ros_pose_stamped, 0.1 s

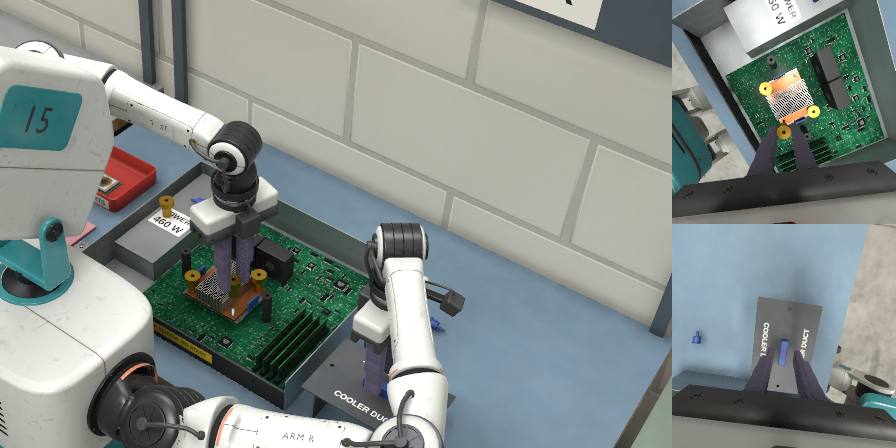R 378 -357 81, 0 0 -100, -100 -3 0, 35. L 388 -69 93, 0 1 -100, 96 -27 0, 24. Base. Camera -529 -819 1265, 64 40 -66, 58 -81 7
right_pose: {position: {x: 0.3777, y: -0.3566, z: 0.0809}, orientation: {x: 0.717, y: -0.697, z: 0.002, w: 0.002}}
right_gripper: {position: 0.0345}
left_pose: {position: {x: 0.3877, y: -0.0688, z: 0.0934}, orientation: {x: -0.797, y: -0.604, z: -0.003, w: 0.004}}
left_gripper: {position: 0.0242}
base: {forward: 0.0000, left: 0.0000, turn_left: 0.000}

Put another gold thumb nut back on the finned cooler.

right_pose: {position: {x: 0.3778, y: -0.3565, z: 0.0807}, orientation: {x: 0.717, y: -0.697, z: 0.001, w: 0.001}}
left_pose: {position: {x: 0.3877, y: -0.0695, z: 0.0826}, orientation: {x: -0.772, y: -0.635, z: -0.002, w: 0.001}}
left_gripper: {position: 0.0003}
base: {forward: 0.0001, left: -0.0001, turn_left: 0.000}
